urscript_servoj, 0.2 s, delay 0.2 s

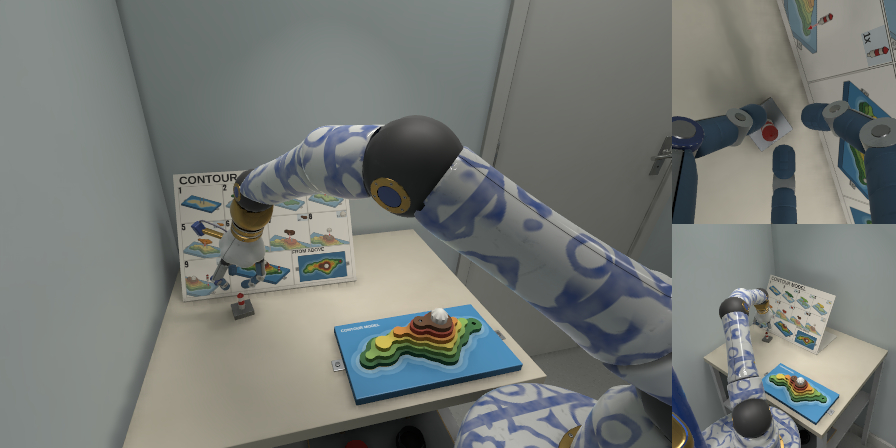R joints -55 54 -27 67 33 41 71, 579 452 86, 30 27 -92, 66 -75 -1, 30, tips 0 -23 146, 20 11 147, -20 11 147. Torso joints 518. Base. Camera -49 376 529, 86 -21 -46, -23 -97 1
servoj([-0.9669, 0.9471, -0.4768, 1.1751, 0.5830, 0.7205, 1.2317])
rq_move(202)
set_thumb([0.000, -0.023, 0.146])
set_index([0.020, 0.011, 0.147])
set_middle([-0.020, 0.011, 0.147])
set_torso([0.518])
set_base([0.000, 0.000, 0.0000])

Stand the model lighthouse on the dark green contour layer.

servoj([-0.8979, 1.1533, -0.5045, 0.7894, 0.5165, 1.1238, 1.3713])
set_thumb([0.000, -0.023, 0.147])
set_middle([-0.020, 0.012, 0.147])
set_base([0.000, 0.000, 0.0003])
